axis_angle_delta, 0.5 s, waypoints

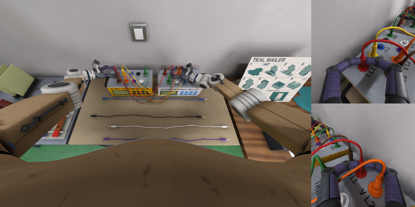R 606 -113 143, 63 74 -24, 76 -65 0, 5, tips 0 -15 129, 0 7 131. L 603 268 138, 59 -70 -41, -77 -64 0, 6, tips 0 11 130, 0 -11 131. Base. Head 0 63. Camera 80 0 670, 45 0 -89, 0 -100 0

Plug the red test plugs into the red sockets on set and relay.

right position: 0.0 0.1 0.0; rotation: -0.88 0.46 -0.16 0.1; gripper: 2.3; thumb: 0.0 -0.5 0.1; index: 0.0 1.5 -0.1
left position: 0.0 0.2 0.0; rotation: 0.57 0.62 0.54 0.2; gripper: 2.0; thumb: 0.0 0.9 0.0; index: 0.0 -0.8 0.0
base: 0.0 0.0 0.0
head: -0.1 -0.1
